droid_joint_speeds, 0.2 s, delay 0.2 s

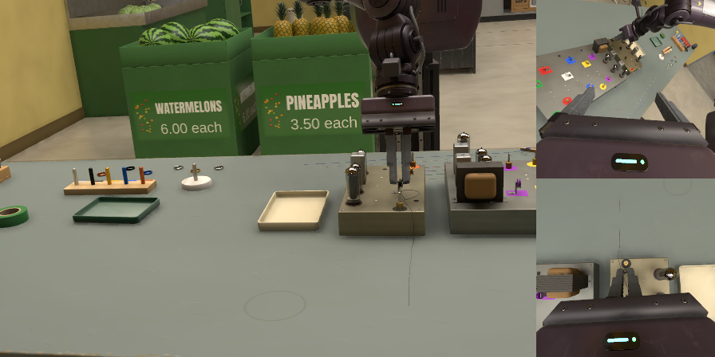R joints 104 17 -122 67 -54 -3 -29, 713 -146 84, 49 -7 -87, -14 -99 0, 8. L joints 86 73 -69 102 -63 39 -91, 517 207 266, 19 -79 -59, -77 -49 41, 110. Torso joints 658. Camera 1713 -299 422, -95 -5 -31, -2 100 -9

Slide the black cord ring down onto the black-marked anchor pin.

[-0.07, -0.08, -0.02, -0.23, 0.04, 0.08, -0.10, 0.93, 0.00, 0.00, 0.00, -0.01, 0.00, 0.00, 0.00, 0.00, 0.000]
